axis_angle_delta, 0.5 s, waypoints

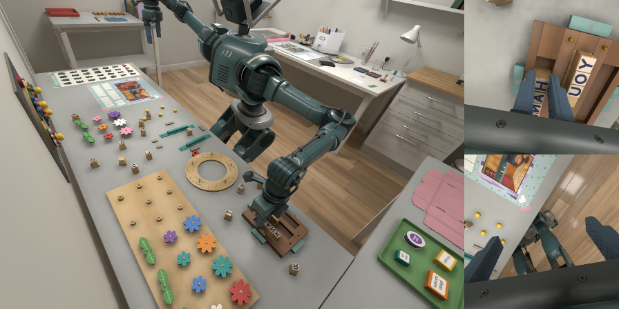R 331 -331 282, 0 -1 -100, -51 -86 1, 110. L 219 624 39, 1 0 -100, -97 -25 -1, 17. Base. Camera 517 865 598, -40 -64 -66, -90 42 13

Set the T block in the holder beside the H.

right position: 0.0 0.0 0.0
left position: 0.0 0.0 1.2; gripper: 3.4
base: 0.0 0.0 0.0
